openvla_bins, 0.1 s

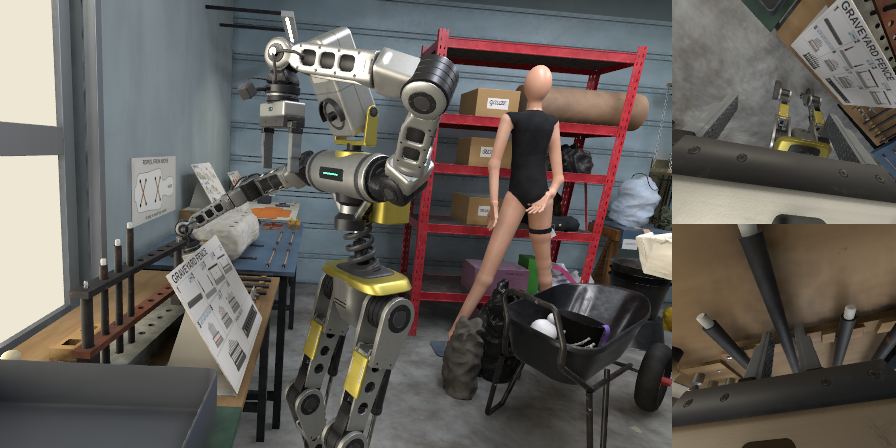R -494 211 1565, 28 94 18, -4 -17 98, 27. L -115 -120 849, -7 98 17, -55 -18 82, 110. Base. Camera 541, 7 -98 -17

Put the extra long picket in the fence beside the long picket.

129 131 129 128 128 128 62 128 128 128 128 128 128 255 128 128 128
